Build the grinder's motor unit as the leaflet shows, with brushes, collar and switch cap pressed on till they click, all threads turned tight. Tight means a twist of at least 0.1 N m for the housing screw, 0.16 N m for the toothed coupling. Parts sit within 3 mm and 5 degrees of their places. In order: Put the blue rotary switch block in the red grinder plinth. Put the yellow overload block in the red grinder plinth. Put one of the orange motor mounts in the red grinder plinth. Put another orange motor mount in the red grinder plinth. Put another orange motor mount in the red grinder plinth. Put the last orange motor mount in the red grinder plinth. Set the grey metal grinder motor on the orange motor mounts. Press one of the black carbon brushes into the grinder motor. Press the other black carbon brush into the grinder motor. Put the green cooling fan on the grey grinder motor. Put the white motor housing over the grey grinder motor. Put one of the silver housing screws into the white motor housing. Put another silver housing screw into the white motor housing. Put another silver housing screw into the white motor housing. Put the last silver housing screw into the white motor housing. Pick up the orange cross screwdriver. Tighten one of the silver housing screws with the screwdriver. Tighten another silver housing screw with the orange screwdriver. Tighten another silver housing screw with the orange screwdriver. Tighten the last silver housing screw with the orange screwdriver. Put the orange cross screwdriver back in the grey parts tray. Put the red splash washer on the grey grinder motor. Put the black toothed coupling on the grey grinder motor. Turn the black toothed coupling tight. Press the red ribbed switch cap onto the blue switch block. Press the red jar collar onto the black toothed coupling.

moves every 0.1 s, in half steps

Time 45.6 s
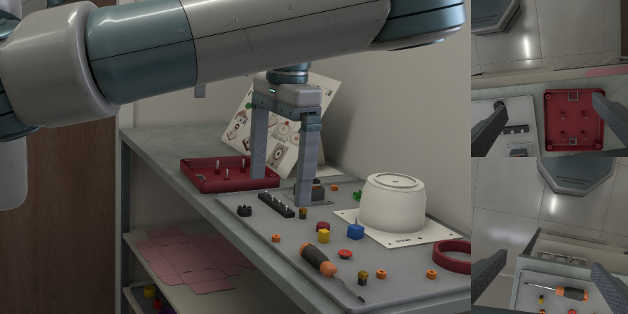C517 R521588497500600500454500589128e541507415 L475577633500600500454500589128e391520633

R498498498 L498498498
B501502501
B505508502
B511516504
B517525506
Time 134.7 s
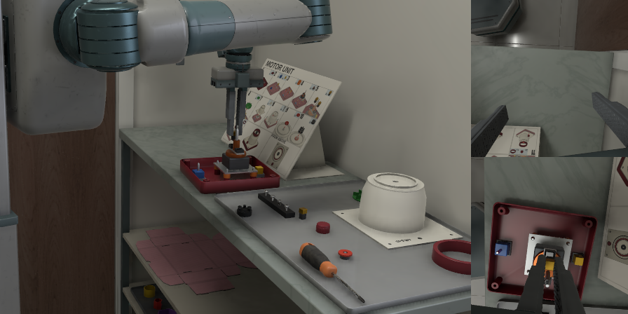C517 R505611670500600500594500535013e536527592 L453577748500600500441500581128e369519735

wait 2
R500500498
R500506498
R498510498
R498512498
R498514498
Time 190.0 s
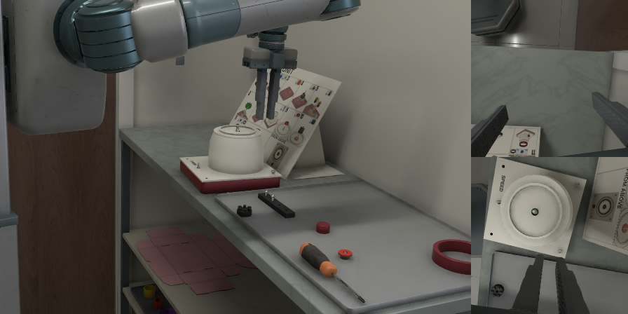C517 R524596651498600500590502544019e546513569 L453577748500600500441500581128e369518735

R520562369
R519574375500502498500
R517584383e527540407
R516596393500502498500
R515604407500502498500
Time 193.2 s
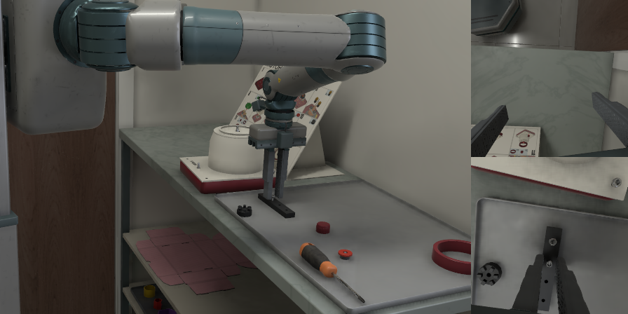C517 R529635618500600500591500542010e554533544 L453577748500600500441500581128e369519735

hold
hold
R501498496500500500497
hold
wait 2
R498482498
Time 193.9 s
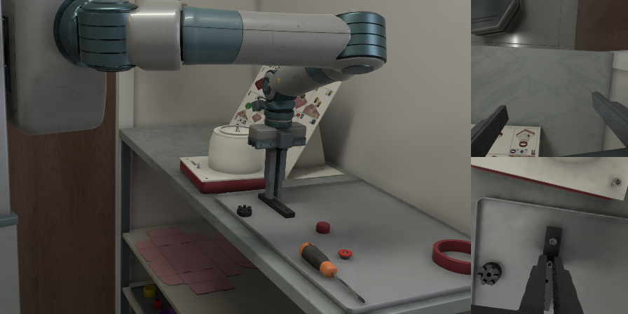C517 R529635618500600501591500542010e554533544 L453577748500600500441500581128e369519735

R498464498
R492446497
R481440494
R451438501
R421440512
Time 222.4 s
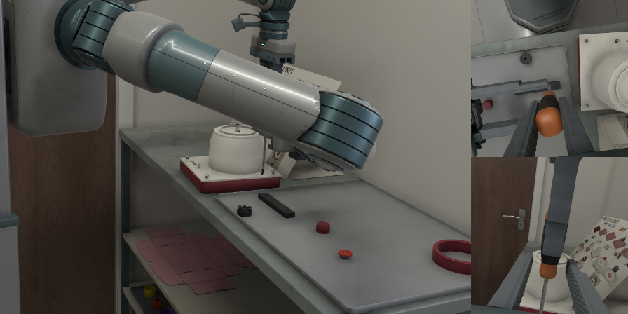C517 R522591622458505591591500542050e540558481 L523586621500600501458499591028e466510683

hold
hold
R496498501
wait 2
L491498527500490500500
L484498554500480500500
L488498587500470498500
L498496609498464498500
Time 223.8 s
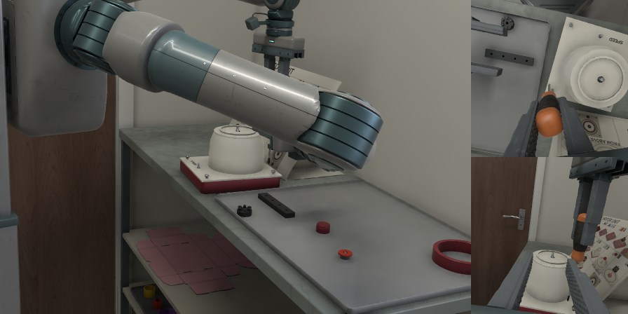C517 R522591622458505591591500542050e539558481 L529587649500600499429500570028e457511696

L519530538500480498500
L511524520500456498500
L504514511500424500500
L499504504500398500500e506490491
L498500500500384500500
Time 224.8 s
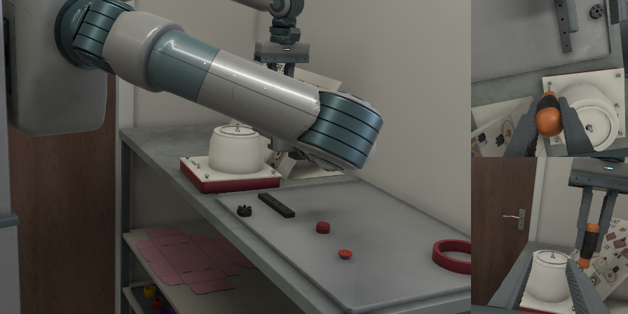C517 R522591622458505591591500542050e539558481 L531591653500600500410500456028e458509695

hold
hold
L496498501
hold
hold
L498502502
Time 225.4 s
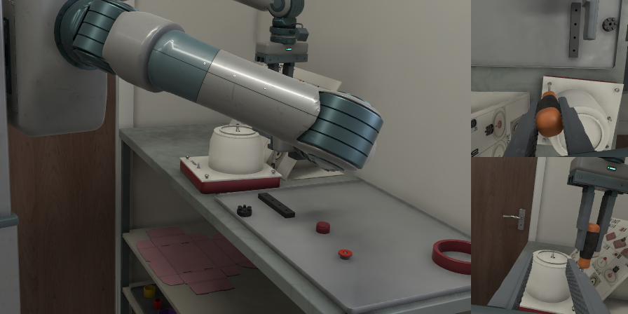C517 R522591622458505591591500542050e539558481 L531591653500600500418500443028e458508694

L496506501
L495514503
L494518501500506498500
L496514501500544498500
L498510502500586498500e506524503
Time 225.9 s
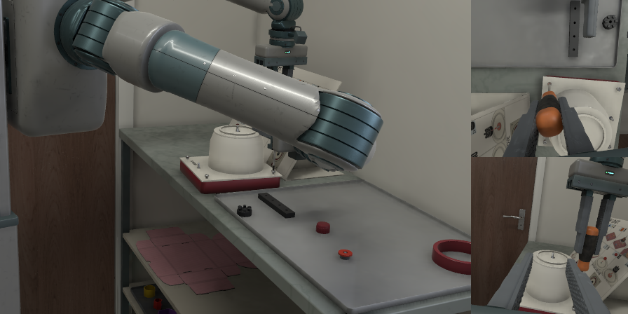C517 R522591622458505591591500542050e539558481 L531593653500600500415500448028e458510695

L500510502500622500500e506528503
L500508502500638500500e508528501
L500508500500646500500e506530503
L500508500500648500500e506532503
L500508498500648500500e506530501
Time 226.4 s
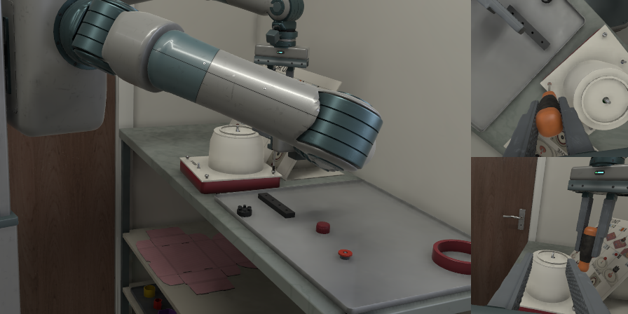C517 R522591622458505591591500542050e540558481 L531593653500600500406500533028e458514696

L500508498500648500500e506530501
L500508498500648500500e506526499
L496506497500648498500
L494506497500648498500
L494506497500648498500
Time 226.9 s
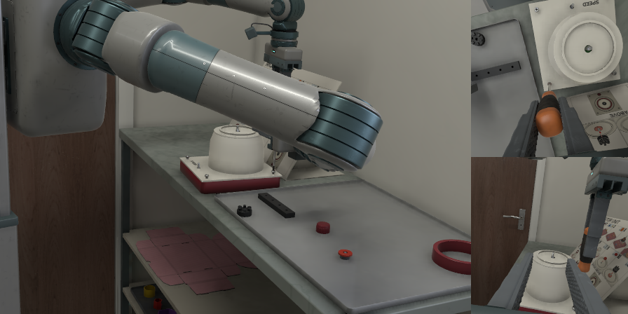C517 R522591622458505591591500542050e540558481 L531593652500600500476500597028e459517696

L496506497500648500500e504524501
L496506499500648500500
L496506499500648500500
L496506499500650500500e502518500
L494506499500650500500
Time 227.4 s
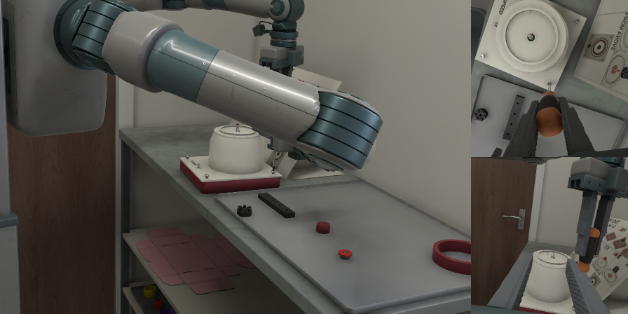C517 R522591622458505591591500542050e540558481 L531593652500600500569500573028e459521697

L494506499500648500500
L494506501500648500500e502520502
L494506501500648500500
L494506501500648500500e500514502
L496506501500648500500
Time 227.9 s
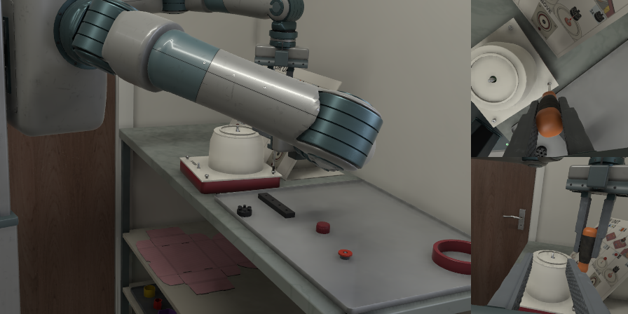C517 R522591622458505591591500542050e539558481 L531594652500600500598500482028e459523697

L495506503500648500500
L495506503500650500500e500514502
L497506506498650500500
L493506507498648498500
L493506503500648498500e499514504
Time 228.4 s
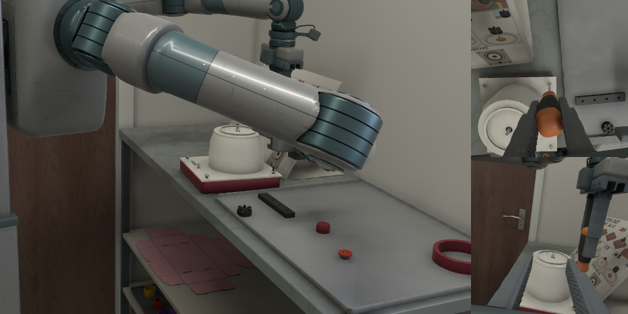C517 R522591622458505591591500542050e540559481 L530594652500600500537500407028e458525698

L495504503500638498500
L497496504500590500500
L498488502500528500500
L498488500500456500500
L496488499500402500500e503486494
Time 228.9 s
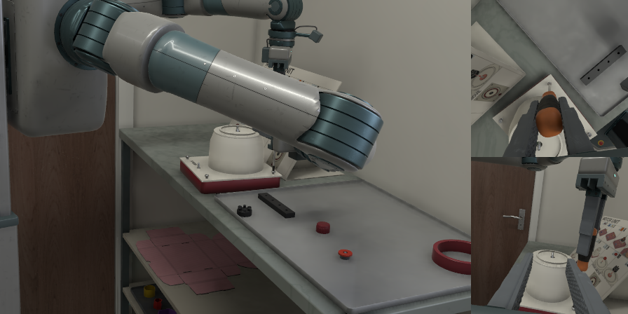C517 R522591622458505591591500542050e539558481 L530593653500600500490500401028e458526699

L496492497500370500500e503488494
L497494495500356500500e503488494
L497496495500350500500
L498498498500348500500e505492493
L498498498500346500500
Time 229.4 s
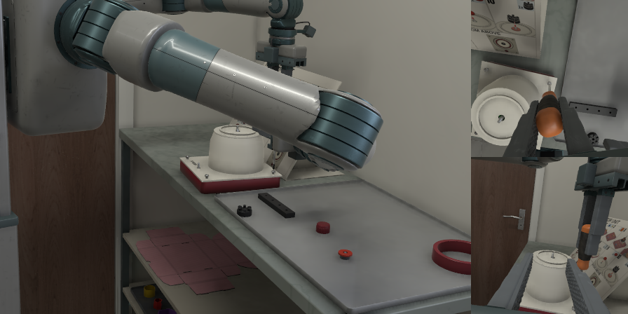C517 R522591622458505591591500542050e539558481 L530592652500600500574500433028e458523698

L500498498500346500500e503488492
L500496498500346500500
L500496500500346500500e503486492
L500498500500346500500
L497498504498346500500e503486494
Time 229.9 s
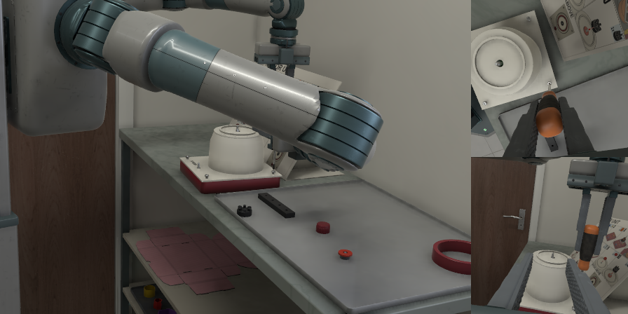C517 R522591622458505591591500542050e539558481 L531592652500600500595500530028e459521697

L500498502500346500500
L500498502500346500500
L500496502500346500500e501488494
L500498502500348500500
L497498504500348500500e499484496
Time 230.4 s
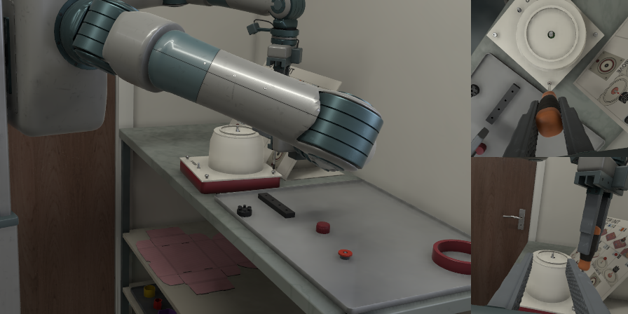C517 R522591622458505591591500542050e539558481 L532592652500600500522500598028e459518696

L497498504500346500500
L494496501500346498500e499480496
L494498501500346498500
L493498503498346498500e499478496
L495500505498354500500
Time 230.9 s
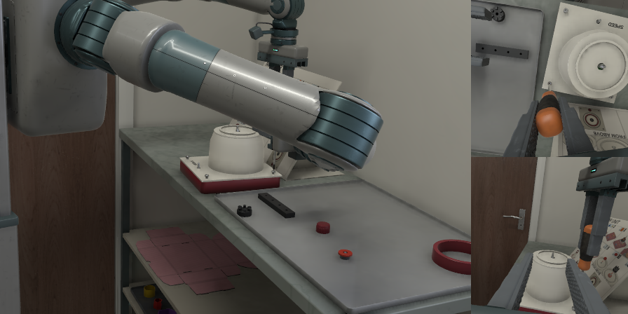C517 R522591622458505591591500542050e539558481 L531592652500600500427500568028e458514696

L495506505498388500500
L496516501500428500500
L496514499500464500500
hold
hold
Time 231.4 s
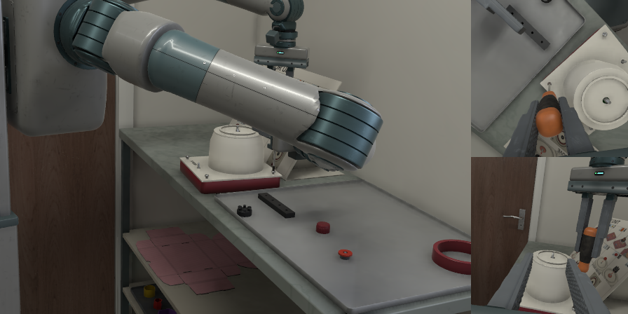C517 R522591622458505591591500542050e539558481 L531594653500600500403500523028e458512695

hold
R498498502
hold
L498508500500508500500
L498508500500546500500
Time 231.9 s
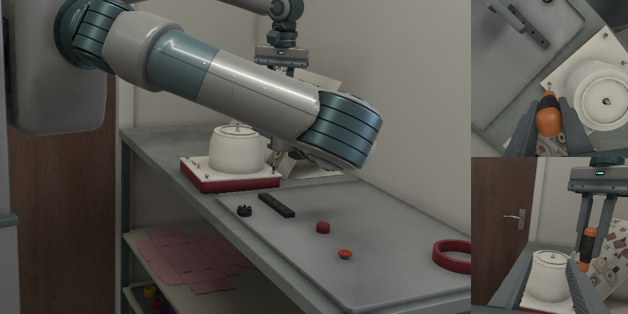C517 R522591622458505591591500542050e540558481 L531594653500600500403500522028e458512695

L500508500500588500500e504520501
L500508498500622500500e504522501
L498508498500638500500e504526503
L496508497500646498500e503528505
L498506498500648500500e501526504
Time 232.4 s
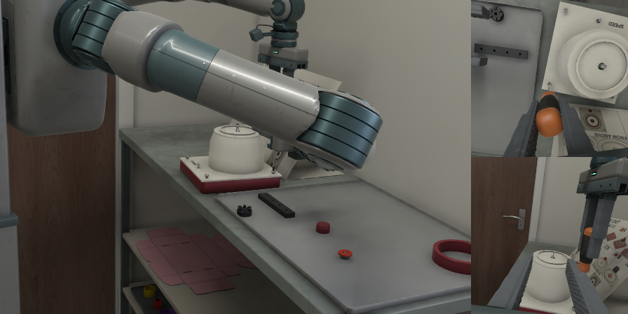C517 R522591622458505591591500542050e540558481 L531594652500600500442500582028e459515696

L496506497500650500500
L496506497500650500500
L496506497500650500500e502522502
L496506501498648500500
L496506501498648500500
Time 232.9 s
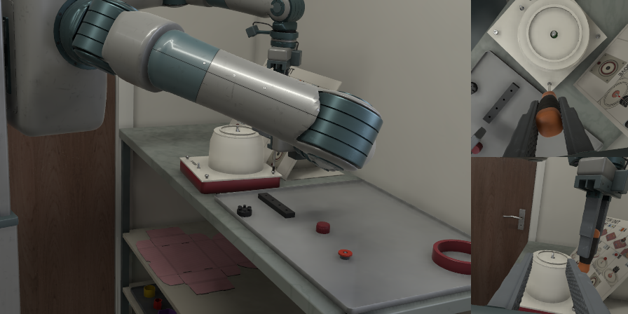C517 R522591622458505591591500542050e540558481 L531594652500600500537500593028e459519696

L494506499500648500500e502520502
L494506499500650500500
L494506499500650500500
L494506501500650500500e499520504
L494506501500650500500
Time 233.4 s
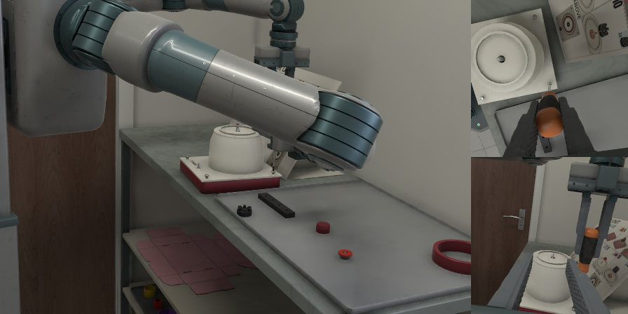C517 R522591622458505591591500542050e540558481 L531594652500600500598500520028e459522697

L494506501500648500500
L494506501500648500500e500516502
L495506503500648500500
L495506507498650500500
L495506507498650500500e499514504
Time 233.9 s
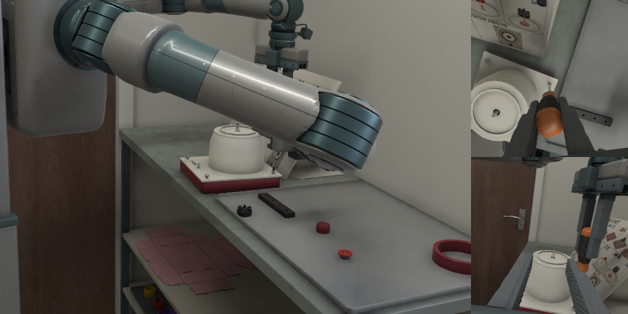C517 R522591622458505591591500542050e540558481 L530594652500600500570500429028e459524698

L495506503500650500500
L495506505500650498500
L495504503500640498500
L497496504500590500500
L498488502500528500500
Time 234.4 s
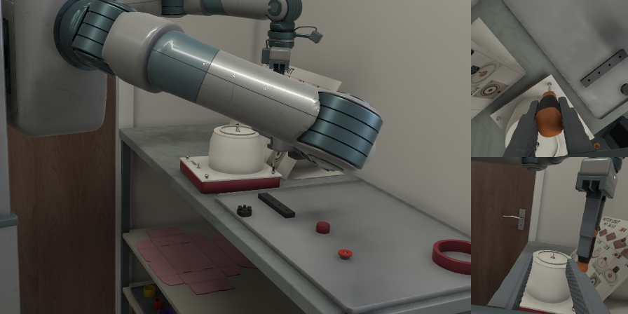C517 R522591622458505591591500542050e540558481 L530594653500600500485500401028e458526699

L498488500500456500500e503486494
L496488499500404500500
L496492497500370500500
L494496497500356500500
L498496498500350500500e505492493
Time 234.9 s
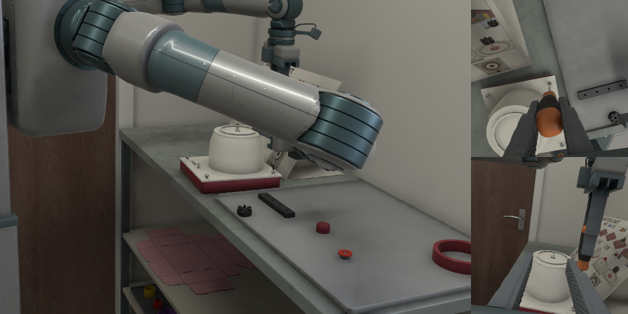C517 R522591622458505591591500542050e540558481 L530592652500600500540500408028e458524698

L498498498500348500500
L500496498500346500500e503484492
L500498498500346500500
L500496498500346500500
L498498498500346500500e503488492
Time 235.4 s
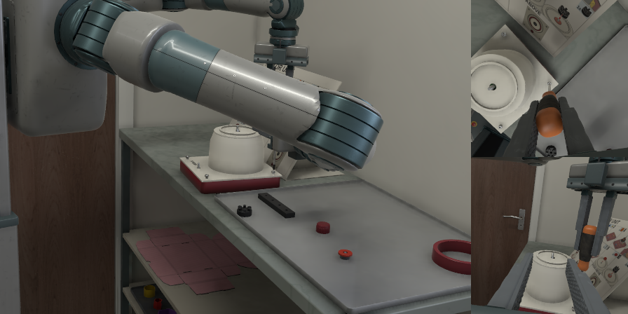C517 R522591622458505591591500542050e539558481 L531592652500600500599500488028e458521697

L498498500500346500500
L500498502500346500500e501486494
L500498502500346500500
L500496502500346500500e501480492
L497498504498346500500
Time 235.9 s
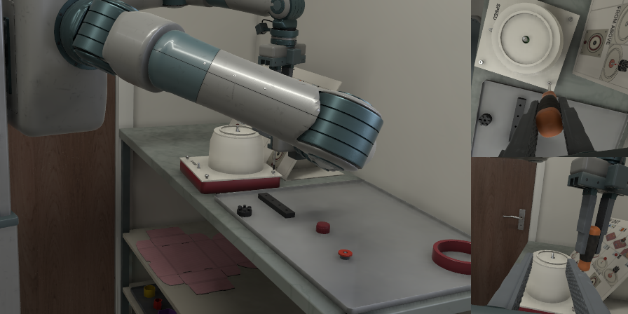C517 R522591622458505591591500542050e539558481 L531592652500600500560500580028e459518697

L500498502500348500500
L500496502500348500500e501484492
L497496504500346500500
L497496504500346500500e499480494
L493498503498346498500
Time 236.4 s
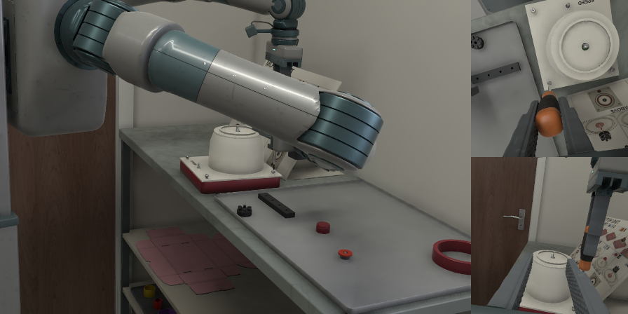C517 R522591622458505591591500542050e539558481 L532592652500600500461500592028e458515696

L495498503500346500500e497476493
L495500503500354500500
L496508501500388500500
L496516499500428500500
hold
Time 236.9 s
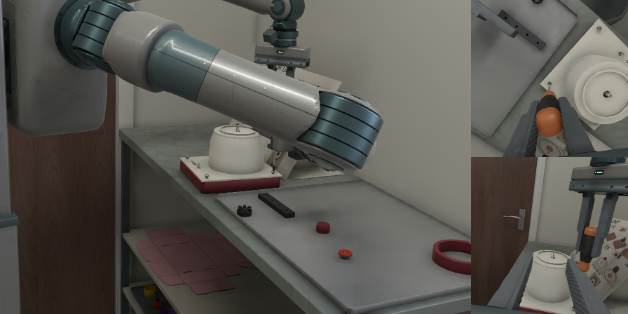C517 R522591622458505591591500542050e539558481 L531594653500600500405500530028e458511695

hold
hold
L498508502
hold
hold
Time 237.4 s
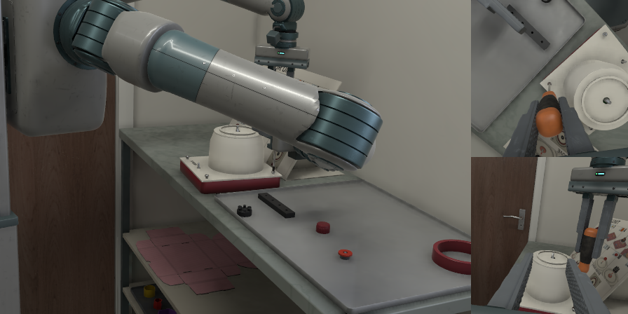C517 R522591622458505591591500542050e540558481 L531594653500600500403500523028e459511695

L496508499500544498500
L496508499500588498500e501518504
L496508499500624498500e503528507
L498508498500640500500e503528505
L498508498500646500500e506530503
